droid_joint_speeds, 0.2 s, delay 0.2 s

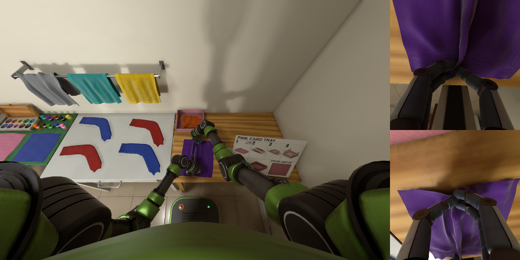R joints -16 26 48 39 -65 96, 584 -18 22, -1 -4 -100, -8 -100 4, 0, tips 0 -5 142, 12 6 144, -12 6 144. L joints -28 -12 95 38 -69 106, 340 13 23, 0 1 -100, -5 -100 -1, 0, tips 0 5 142, 12 -6 145, -12 -6 145. Torso joints 738. Base. Head 0 57. Camera 104 0 950, 54 0 -84, 0 -100 0

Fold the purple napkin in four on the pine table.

[0.01, -0.06, 0.27, -0.03, -0.12, 0.18, 1.00, 0.000, 0.000, 0.000, 0.000, 0.000, 0.000, 0.000, 0.000, 0.000, 0.01, 0.02, 0.17, -0.05, -0.24, 0.02, 1.00, 0.000, 0.000, 0.000, 0.000, 0.000, 0.000, 0.000, 0.000, 0.000, 0.000, 0.000, 0.000, 0.00, 0.00, 0.00]
